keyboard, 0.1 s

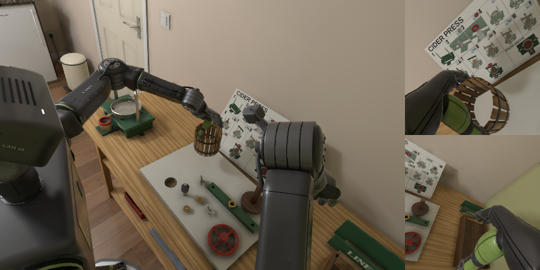R 223 393 267, 0 100 0, 90 0 43, 96, tips 15 -12 123, 21 106 124, 4 106 125, -13 107 122, -28 104 102. L 108 666 751, -1 100 0, -73 0 -68, 96, tips 15 13 122, 22 -111 121, 4 -112 123, -13 -109 121, -28 -104 103. Base. Camera 856, 8 67 74, 99 -12 0

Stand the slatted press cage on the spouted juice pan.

L> a18 r4 w20 x2
